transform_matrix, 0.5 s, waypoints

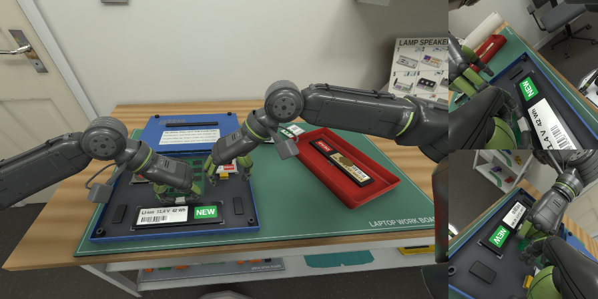R 383 -59 843, -1 -5 -100, 5 100 -5, 57, tips 15 11 124, 24 83 125, 6 83 125, -10 40 66, -22 39 60. L 358 66 804, -1 0 -100, 6 100 0, 11, tips 17 -29 107, 18 -63 108, 6 -45 63, -10 -43 56, -22 -42 51. Base. Head -7 43. Camera 104 -10 1207, 72 -9 -68, -12 -99 0
right matrix: -0.999 0.051 -0.005 0.383 0.051 0.997 -0.050 -0.059 0.003 -0.050 -0.999 0.843; gripper: 0.057; thumb: 0.015 0.011 0.124; index: 0.024 0.083 0.125; middle: 0.006 0.083 0.125; ring: -0.010 0.040 0.066; little: -0.022 0.039 0.060
left matrix: -0.998 0.056 -0.009 0.358 0.056 0.998 0.004 0.066 0.009 0.003 -1.000 0.804; gripper: 0.011; thumb: 0.017 -0.029 0.107; index: 0.018 -0.063 0.108; middle: 0.006 -0.045 0.063; ring: -0.010 -0.043 0.056; little: -0.022 -0.042 0.051
base: 0.000 0.000 0.000
head: -0.124 0.751

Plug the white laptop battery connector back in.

right thumb: 0.015 0.010 0.124; index: 0.024 0.082 0.125; ring: -0.010 0.040 0.065; little: -0.021 0.039 0.059
left matrix: -0.997 0.075 -0.014 0.357 0.075 0.997 0.011 0.066 0.015 0.010 -1.000 0.797; gripper: 0.000; thumb: 0.018 -0.042 0.101; index: 0.021 -0.048 0.100; ring: -0.011 -0.043 0.056
